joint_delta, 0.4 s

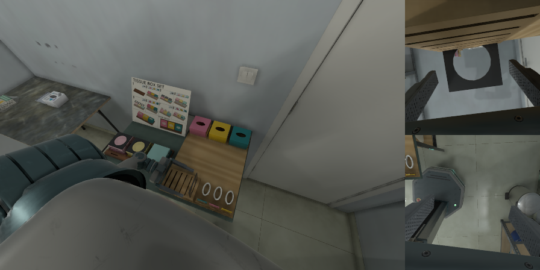R joints 105 69 -70 139 -60 107 -105, 352 -330 551, 0 0 -100, 0 -100 0, 128. L joints -26 34 0 94 114 -72 70, 296 241 79, 19 -95 -26, 98 19 0, 122. Torso joints 921. Base. Camera 115 37 837, 50 30 -81, 52 -86 0

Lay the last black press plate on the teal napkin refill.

L505491488513486515513500 B500500500
